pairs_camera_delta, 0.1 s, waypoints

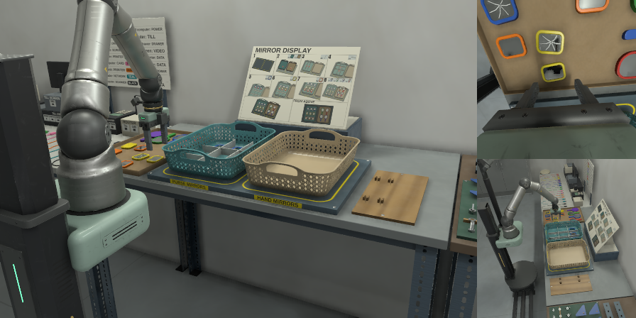R -288 -54 1480, 4 94 33, 49 -31 81, 72. Base. Camera 479, -4 -94 -33

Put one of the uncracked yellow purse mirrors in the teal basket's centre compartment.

position x=-11 y=+27 z=+9 rotation rx=-0.2 ry=-5.7 rz=-2.0 | base forward=+0 left=+0 turn_left=+0.0
